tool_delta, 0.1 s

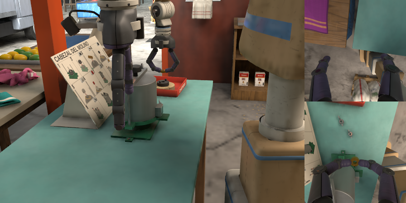R 32 360 1249, -1 100 0, 97 1 -22, 15, tips 0 -17 129, 0 15 130. L -51 193 510, 0 100 0, 3 0 100, 126, tips 0 75 146, 0 -74 147. Base. Camera 522, -1 36 93, 100 3 0

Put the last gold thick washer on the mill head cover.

R472469454499500500485t500508495i500486492 L500500500500500500500 B500500500
